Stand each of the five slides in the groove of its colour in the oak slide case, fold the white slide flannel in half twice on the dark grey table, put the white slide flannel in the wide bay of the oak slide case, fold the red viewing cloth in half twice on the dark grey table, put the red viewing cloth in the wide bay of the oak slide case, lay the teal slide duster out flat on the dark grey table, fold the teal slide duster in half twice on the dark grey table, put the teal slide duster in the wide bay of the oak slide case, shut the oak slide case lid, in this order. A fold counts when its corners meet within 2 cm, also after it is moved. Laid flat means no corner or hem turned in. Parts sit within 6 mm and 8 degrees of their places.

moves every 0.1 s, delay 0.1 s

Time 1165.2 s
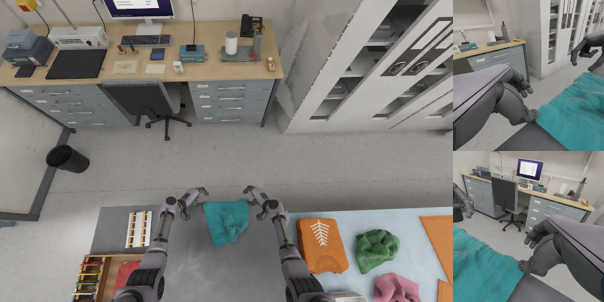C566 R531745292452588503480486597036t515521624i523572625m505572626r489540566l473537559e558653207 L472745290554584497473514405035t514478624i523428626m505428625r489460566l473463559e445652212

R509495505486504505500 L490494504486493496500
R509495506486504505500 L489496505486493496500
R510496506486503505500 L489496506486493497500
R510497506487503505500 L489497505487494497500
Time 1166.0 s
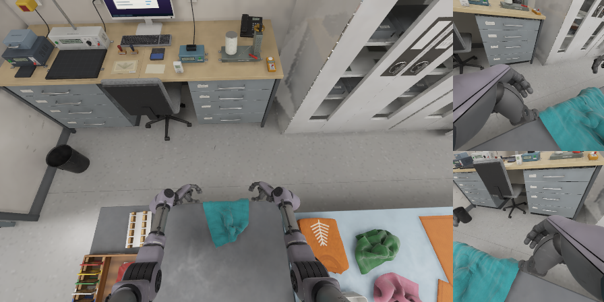C566 R538741295439576477490521597036t515521624i523572625m505572626r489540566l473537559e563652218 L464741292564573478491478403035t515479624i523428626m505428625r489460566l473463559e442651217

R501500500499500501500
hold
hold
hold
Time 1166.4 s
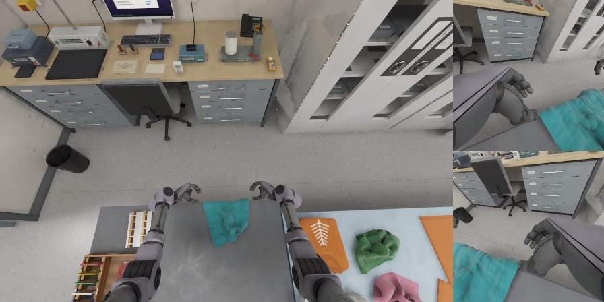C566 R539741296438574475490524596036t515521624i523572625m505572626r489540566l473537559e564652219 L463741293566572477493475403035t515479624i523428626m505428625r489460566l473463559e441651218

R499499500e499504497 L500499500e500504496
Re499508493 Le501509492
Re500512491 Le501513490
Re500515490 Le501515488
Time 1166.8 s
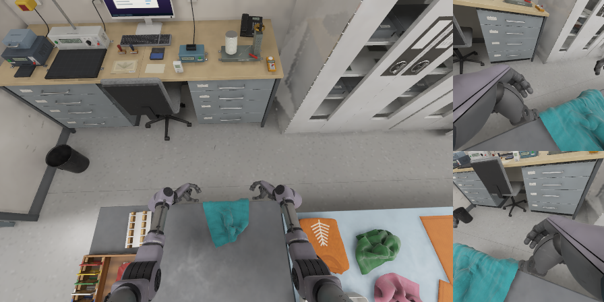C566 R539740296438574475490524597036t515521624i523572625m505572626r489540566l473537559e564652218 L463740293566572477493475403035t515479624i523428626m505428625r489460566l473463559e442652216

Re500518488 Le500518487
Re500520488 Le500520487
Re500521488 Le500522487
Re501521489 Le500521488
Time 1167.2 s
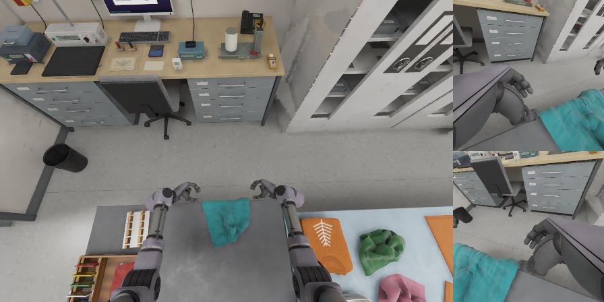C566 R539730293438574475490524597036t515521624i523572625m505572626r489540566l473537559e564650211 L463731290566572477493475403035t515479624i523428626m505428625r489460566l473463559e442650209

Re501521490 Le500521489
Re501519492 Le500520491
Re501517493 Le500517493
Re501514495 Le500514495
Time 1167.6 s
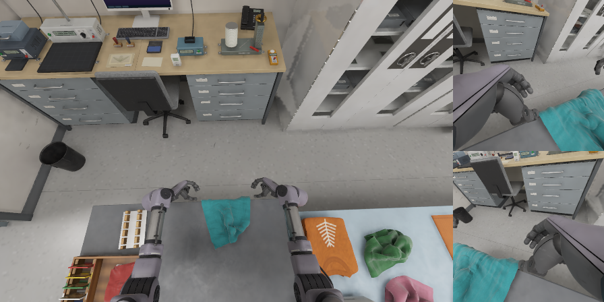C565 R537723297438575476491524597036t515521624i523572625m505572626r489540566l473537559e561652210 L461723295565572476491475403035t515479624i523428626m505428625r489460566l473463559e438652209

R500501500e500511497 L500501500e500511496
Re500508498 Le500508498
R500501500
hold
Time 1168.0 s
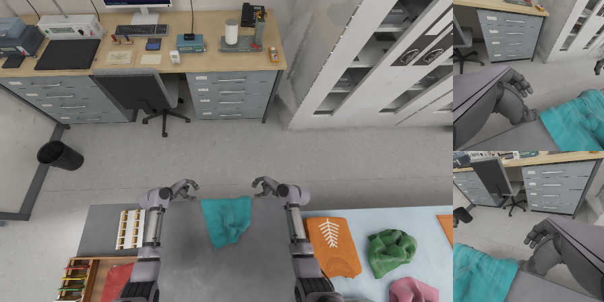C566 R535719292438574475490524597036t515521624i523572625m505572626r489540566l473537559e561653204 L459720289565572477493475403035t515479624i523428626m505428625r489460566l473463559e438653201

hold
hold
Lt498512500i500496500m500503501
R500500500 Lt498510501
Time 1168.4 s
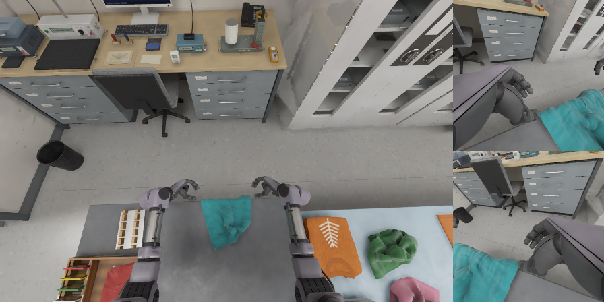C566 R535719292438574475490524597036t515521624i523572625m505572626r489540566l473537559e561653204 L459719289566572477493475403036t515479624i523428626m505428626r489460566l473463559e438653201

Lt499506501i500496500
Lt500503501i500496500m500503501
Lt500504501i500496500
Lt499505501i500497500m500503501
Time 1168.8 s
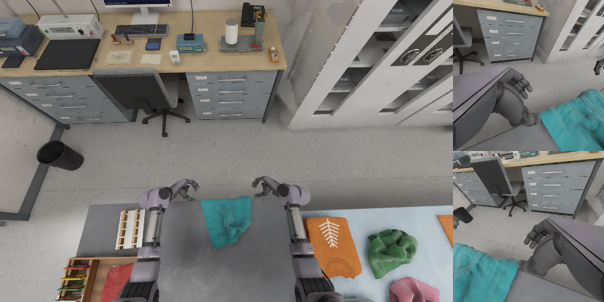C566 R535719292438574475490524597036t515521624i523572625m505572626r489540566l473537559e561653204 L459719289566572477493475403047t513489625i523422626m505432627r489460566l473463559e438653201

Lt499506501i500498500m500504500
Lt499507500m500505499
Lt498510499m500505499
Lt498512497m500505499
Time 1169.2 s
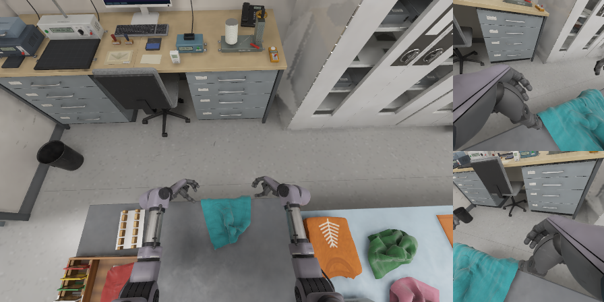C566 R535719292438574475490524597036t515521624i523572625m505572626r489540566l473537559e561653204 L459719289566572477493475403054t512498626i523420626m505437627r489460566l473463559e438653201

Lt499510498m500505499
hold
Rt499492500i501508500m500494500 Lm500502499
Rt498483500m500495501 Lt500501500
